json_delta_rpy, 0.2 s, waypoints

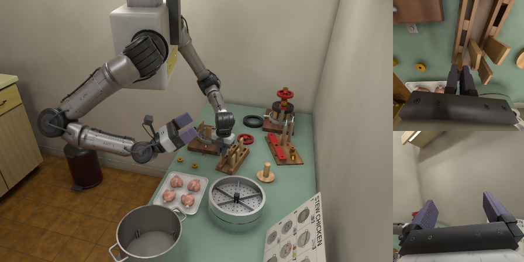R 199 -324 1256, 82 28 49, 28 -96 9, 94. L 309 1 915, 0 0 -100, 92 -40 0, 9. Base. Camera 308 -1129 1757, -9 84 -54, 99 11 0

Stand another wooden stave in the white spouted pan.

{"left": {"position": {"x": 0.0, "y": 0.1, "z": 0.0}, "grip": 0.00}}
